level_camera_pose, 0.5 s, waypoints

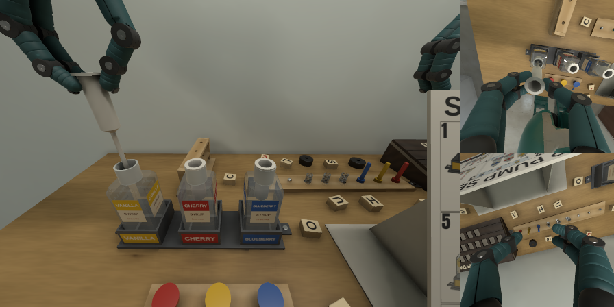R 341 21 244, -1 100 1, -97 -1 23, 48, tips 0 -33 146, 12 32 147, -12 32 147. L -154 11 194, -5 100 -2, 100 5 8, 13, tips 0 15 145, 12 -16 146, -12 -16 146. Base. Head 0 30. Camera 286, 0 50 87, 100 0 0
R585505311499600501403499523048t500500500i500500500m500500500 L461503299495600498600505508013t500500500i500500500m500500500 B500500500 E500500

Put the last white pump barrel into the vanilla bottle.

L462521298495600498600505508001t500489496i500509497m500510496 E499500
